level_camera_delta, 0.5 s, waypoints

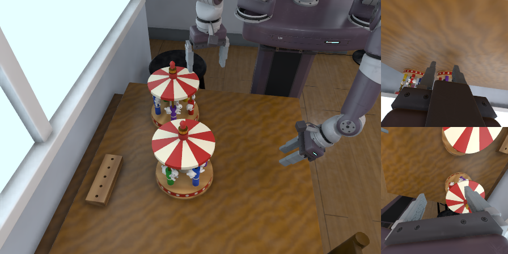R 48 522 754, -1 100 1, -96 -1 -27, 94. L 302 743 571, -57 81 12, -21 0 -98, 42. Base. Camera 829, 0 73 68, 100 0 0

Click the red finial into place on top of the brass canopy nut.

R576516440499466499500 L500500500 B500500500
